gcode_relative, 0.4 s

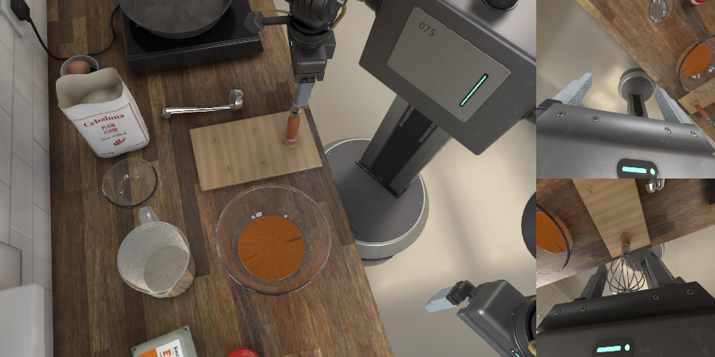R 390 -154 220, 0 0 -100, -62 -78 0, 66. L 558 298 292, 0 0 -100, 0 -100 0, 110. Base. Camera 765 116 800, -31 -27 -91, -72 70 4

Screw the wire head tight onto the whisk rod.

T1 G91 G1 X-0.2 Y-0.1 Z0.2 A-0.1 B0.0 C26.3 S26.2
